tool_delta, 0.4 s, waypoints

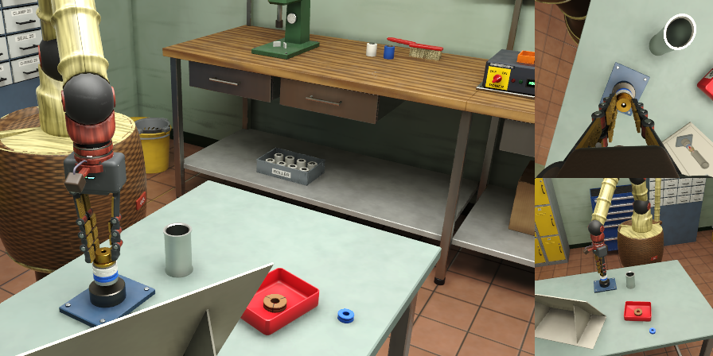R -280 583 954, 0 100 -1, 100 0 -10, 28. Camera 704, 1 42 91, 100 -2 0

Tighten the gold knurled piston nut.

R500499500500500603491
